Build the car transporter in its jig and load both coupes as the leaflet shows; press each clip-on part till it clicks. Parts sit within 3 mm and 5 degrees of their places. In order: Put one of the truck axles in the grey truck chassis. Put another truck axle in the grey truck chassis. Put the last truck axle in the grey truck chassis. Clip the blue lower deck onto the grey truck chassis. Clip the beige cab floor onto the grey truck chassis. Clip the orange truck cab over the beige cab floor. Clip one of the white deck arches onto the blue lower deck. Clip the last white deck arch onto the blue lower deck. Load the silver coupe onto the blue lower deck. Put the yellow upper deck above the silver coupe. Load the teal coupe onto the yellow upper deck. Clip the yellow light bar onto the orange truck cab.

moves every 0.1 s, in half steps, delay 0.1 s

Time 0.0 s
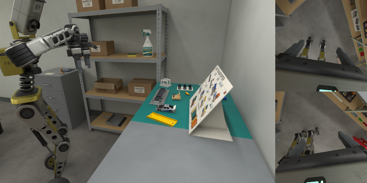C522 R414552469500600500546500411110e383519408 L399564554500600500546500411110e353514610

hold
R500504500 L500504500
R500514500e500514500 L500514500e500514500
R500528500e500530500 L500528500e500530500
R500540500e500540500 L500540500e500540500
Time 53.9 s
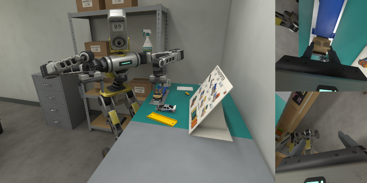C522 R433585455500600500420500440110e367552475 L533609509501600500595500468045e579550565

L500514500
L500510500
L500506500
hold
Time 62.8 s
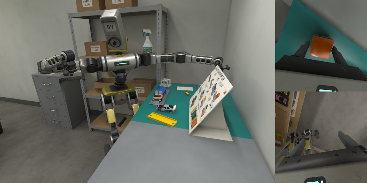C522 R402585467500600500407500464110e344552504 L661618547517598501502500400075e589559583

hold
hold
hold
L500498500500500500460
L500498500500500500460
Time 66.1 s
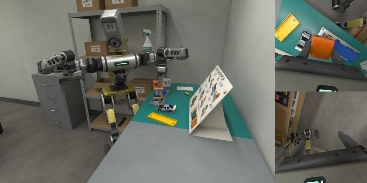C522 R402585467500600500407500464110e345552504 L527589496485599496490503599060e583546549

L468500477504480505500
L487500490501492504500
hold
L500500500500500500500
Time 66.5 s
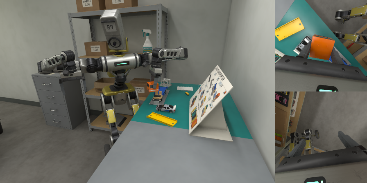C522 R402585467500600500407500464110e345552504 L522589492483598496476500597060e581545545

hold
B500500498
B500500490
B500500478
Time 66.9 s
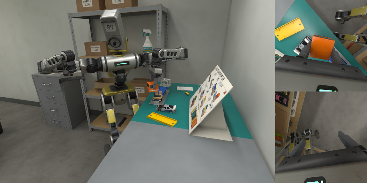C522 R402585467500600500406500465110e344552505 L521589491483598496476500597060e580545544

L497500500 B500500466
R498500501 B501500456
B501500446
B501500438
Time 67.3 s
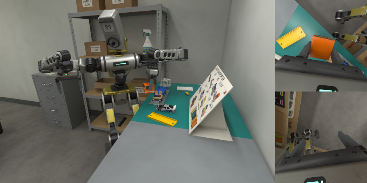C522 R391585474500600500403500476110e336552521 L512589484483598498488500599060e576545527

R498500501 B501500432
L499498498 B501500428
B500500425
B500500425
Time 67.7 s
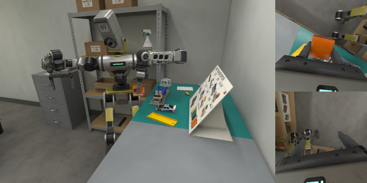C522 R372585491500600500400500497110e329552549 L492589474483599502509500600060e564545502

B501500427
B501500431
B501500437
B501500444
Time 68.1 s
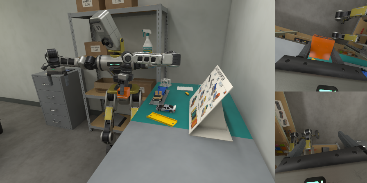C522 R357585511500600500402500519110e328552576 L471589469484599506531500595060e547545481

L501500502 B501500453
B500500463
B500500475
R502500499 B500500487
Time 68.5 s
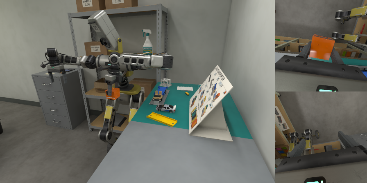C522 R350585525500600500405500532110e329552592 L457589468485599508543500590060e536545471

R502500496 L502500499 B503500496
R500500497 B511500500
L502500499 B522500501
B533500501
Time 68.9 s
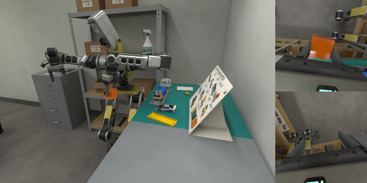C522 R349585524500600500406500533110e328552588 L455589465484599507545500590060e534545466

B543500501
B552500501
B558500501
B562500501
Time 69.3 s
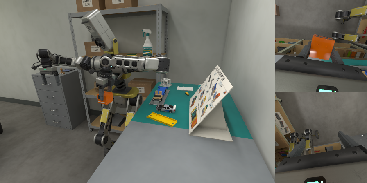C522 R342585504500600500406500533110e321552566 L449589446485599508544500590060e527545445

B563500501
B563500501
B561500501
B557500500
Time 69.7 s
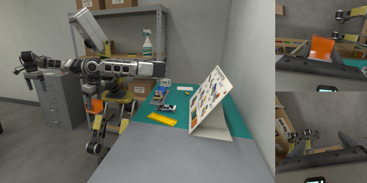C522 R333585477500600500405500533110e311552539 L440589419485599508544500590060e518545419

B551500500
B543500501
B533500501
B522500500
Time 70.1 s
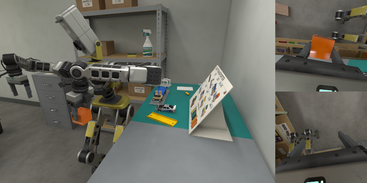C522 R326585456500600500405500532110e305552521 L433589399485598508544500590060e512545401

B511500500
B503500502
B499500507
B499500513
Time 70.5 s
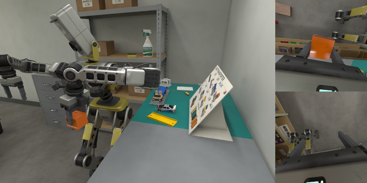C522 R325585452500600500405500532110e304552517 L432589395485599508543500590060e512545399

B500500519
B501500525
B501500532
B500500538
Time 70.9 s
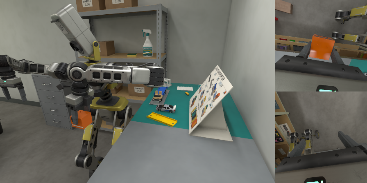C522 R328585445500600500403500526110e302552507 L439589395484599507537500593060e519545405

R502500499 B500500543
B500500548
L502500499 B500500553
B500500558
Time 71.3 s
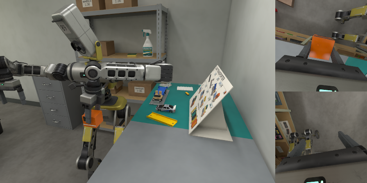C522 R336585431500600500401500512110e302551488 L453589397483598504524500597060e532545419

L501500502 B500500562
B500500567
B500500570
B500500573
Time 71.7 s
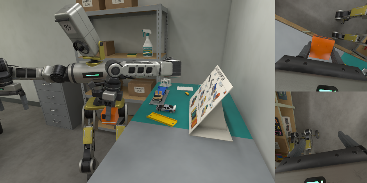C522 R351585413500600500400500492110e306551461 L472589403483598501504500600060e545545441

R502500499 B499500576
B499500579
B500500581
B500500582
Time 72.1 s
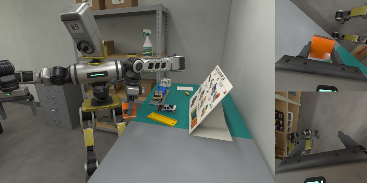C522 R373585396500600500405500469110e318551432 L493589415483598497480500598060e555545470

B500500582
B500500582
B500500583
B499500583
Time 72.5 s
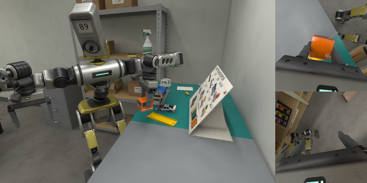C522 R400585384500600500416500445110e338551404 L511589433484598492456500590060e557545502

B499500581
B500500579
B500500577
B500500575
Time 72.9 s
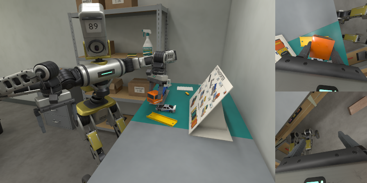C522 R429585379500600500432500426110e363551384 L524589455487598489435500576060e552545532

B500500572
B499500569
B499500565
B500500561
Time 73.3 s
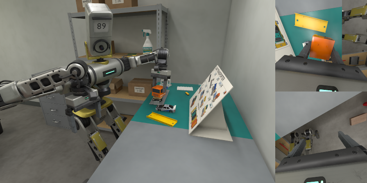C522 R454585381500600500450500413110e389551372 L530589476489598486420500560060e541545557

R499500498 B500500556
B500500551
B500500546
B500500540
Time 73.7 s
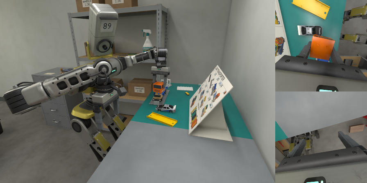C522 R473585386500600500466500406110e409551367 L532589493492598485411500546060e530545574

B500500534
B500500529
R497500500 B500500523
B500500516
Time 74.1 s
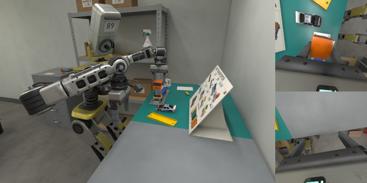C522 R484585391500600500475500403110e421552365 L532589503494598484407500537060e522545582

L500500497 B500500510
hold
hold
hold
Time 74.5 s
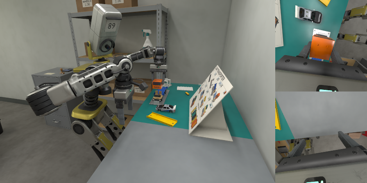C522 R486585392500600500478500403110e423552365 L532589505494598484406500534060e521545584

hold
L501512507500498500500
L501524514500496500500
L502528512
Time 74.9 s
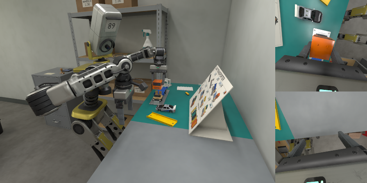C522 R486585392500600500478500403110e423552365 L532592506494598484406500533060e520547585

L501524504
L501514502
hold
L500500500
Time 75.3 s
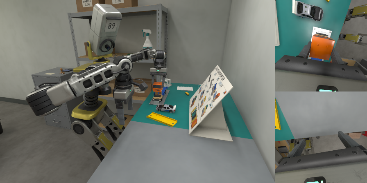C522 R486585392500600500478500403110e423552365 L532595507494598484405500532060e520548586

hold
L500504500
L500522503497498500500
L499540506
L501542504498500501500
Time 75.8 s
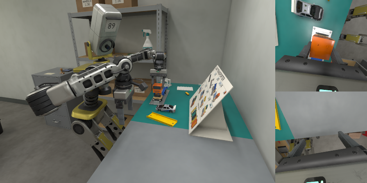C522 R486585392500600500478500403110e423552365 L532600508495598483405500532060e519551587

L501536502
L500528500
L498518501
L500512500
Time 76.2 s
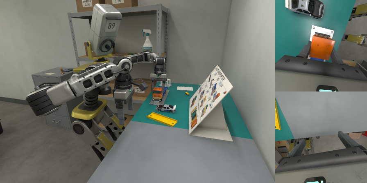C522 R486585392500600500478500403110e423552365 L532606508494598482405500532060e519554588

L500510500
L500506500
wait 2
L500508500
L500514500
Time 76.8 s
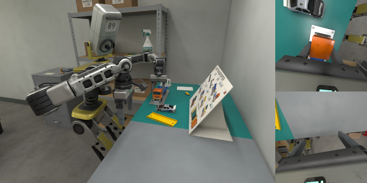C522 R486585392500600500478500403110e423552365 L532608508494598482405500532060e519554588

L500520500
L500524500
L500524500
hold
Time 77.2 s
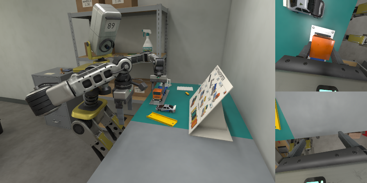C522 R486585392500600500478500403110e423552365 L532608508494598483405500532060e520554587

L500514500
L498506501
L498504501
hold
hold
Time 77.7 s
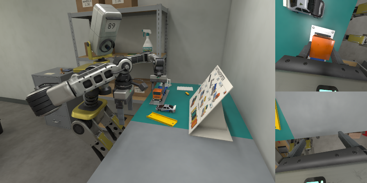C522 R486585392500600500478500403110e423552365 L532608508494598483405500532060e520554588

hold
L500500500500500500500
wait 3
L500500500500500500510
hold
hold
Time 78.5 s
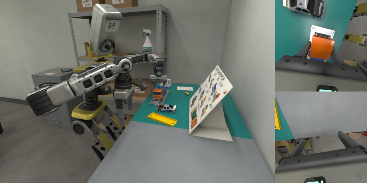C522 R486585392500600500478500403110e423552365 L532608508494598483405500532070e520554587

hold
hold
L500484500498500501500
L500464503
L504442515499502498500
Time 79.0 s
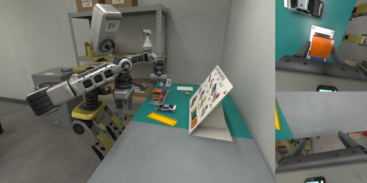C522 R486585392500600500478500403110e423552365 L532604508494598482405500532070e519553588

L509428534503506497500
L520446569505510496500
L531480604505514496500
L537502622507516496500
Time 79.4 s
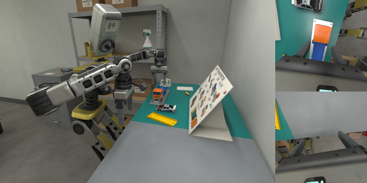C522 R486585392500600500478500403110e423552365 L536593523495599485408502539070e512551597

L537510625509516495517
L536510623507516496500
L537510625507516496500
L537510625509516495500
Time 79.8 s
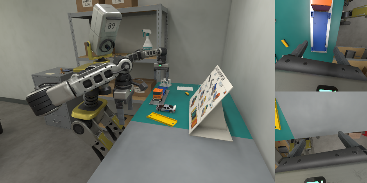C522 R486585392500600500478500403110e423552365 L545595550497599491413502550087e499554608

L537510625509516495500
L536510623509516495500
L535510621507516496500
L532514608507514496500
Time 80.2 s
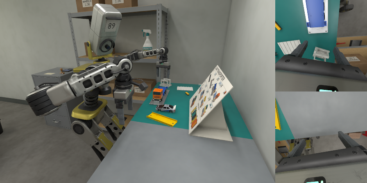C522 R486585392500600500478500403110e423552365 L552597578499600496420501560087e491556614

L526518589507512496500
L519526554506508498500
L509532524
L502524506
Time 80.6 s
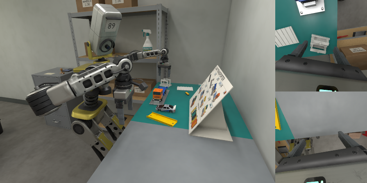C522 R486585392500600500478500403110e423552365 L556603591500600500424500565087e488557615

hold
L502502499
hold
hold
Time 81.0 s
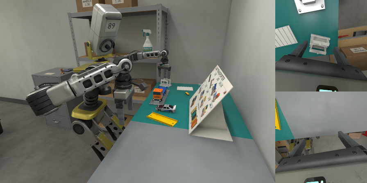C522 R486585392500600500478500403110e423552365 L556604591500600500424500565087e488557615

hold
L503514500
L507530499
L506540501
L502542499
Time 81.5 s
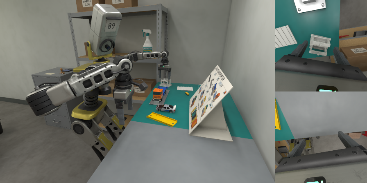C522 R486585392500600500478500403110e423552365 L557608591500600500424500565087e489558614

L500536500
L500526500
L500512500
hold
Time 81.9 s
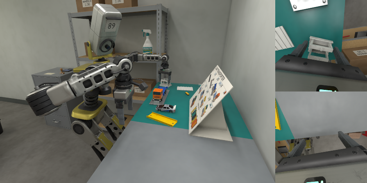C522 R486585392500600500478500403110e423552365 L557615591500600500424500565087e489559614

hold
L500500500500500500460
L500500500500500500460
L500500500500500500460
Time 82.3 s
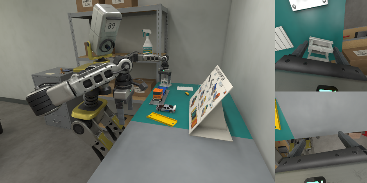C522 R486585392500600500478500403110e423552365 L557615591500600500424500565071e489559614

L500500500500500500490
L500498500500500500490
L499482498500498500490
Re501500502 L498464491500496500500e500488500
L492458468500490500500
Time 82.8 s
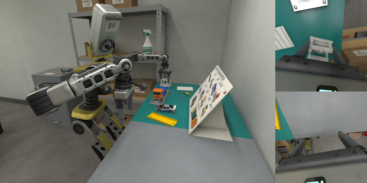C522 R486585392500600500478500403110e423552365 L557611590500600500423500564071e489558614

L486458439500482500500
L480458418500476500500
L477456405500472500500
L476458404498472501500
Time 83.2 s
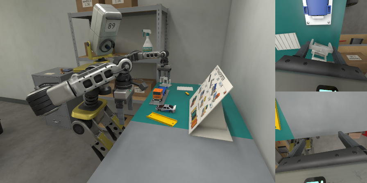C522 R486585392500600500478500403110e423552365 L553602573501600500413500550071e493556612

L478462410498474501500
L482472424498478501500e530486480
L485488440500482500500e526486481
L491508464500488500500
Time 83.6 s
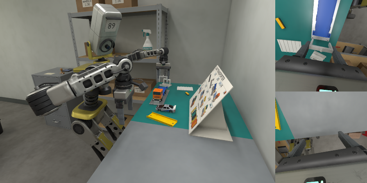C522 R486585392500600500478500403110e423552365 L549596556501600500406500534071e500553608

L496522483
L499518496
hold
hold
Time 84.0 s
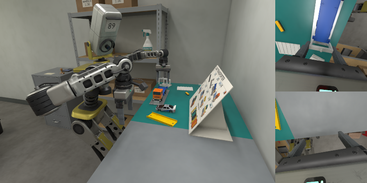C522 R486585392500600500478500403110e423552365 L548599554500600500405500532071e500554607

hold
L501512502
L501522502498500501500
L500522500
L500518500
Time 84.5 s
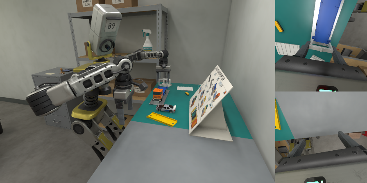C522 R486585392500600500478500403110e423552365 L548602554500600500405500532071e500555608

L500514500
L500510500
hold
hold
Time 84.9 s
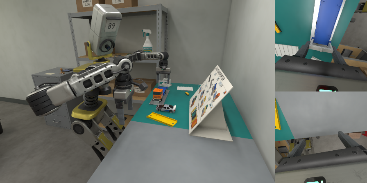C522 R486585392500600500478500403110e423552365 L548605554500600500405500532071e500555608

hold
L500508500
L500516500
L498520501
